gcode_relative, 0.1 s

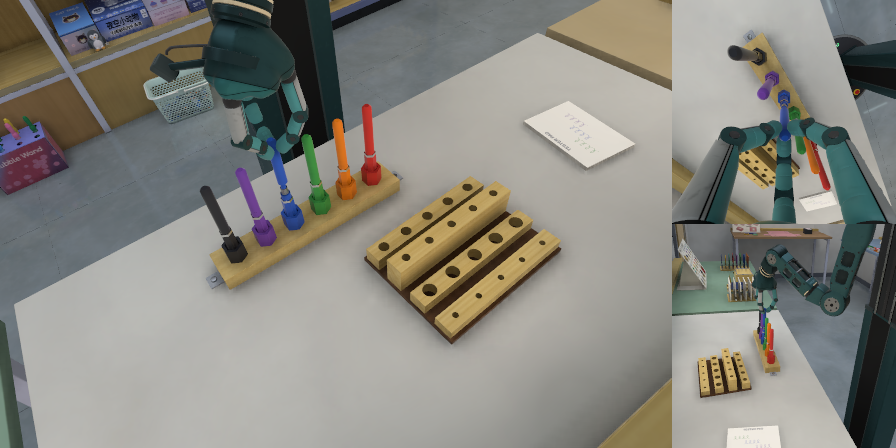R 320 -250 189, -1 0 -100, -44 90 0, 8, tips 0 -12 152, 12 7 152, -11 6 152. Camera 746 -411 546, -56 31 -77, 59 80 -11

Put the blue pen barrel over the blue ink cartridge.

G91 G1 X-0.1 Y0.0 Z-3.5 A-0.1 B-0.2 C0.0 S0.0
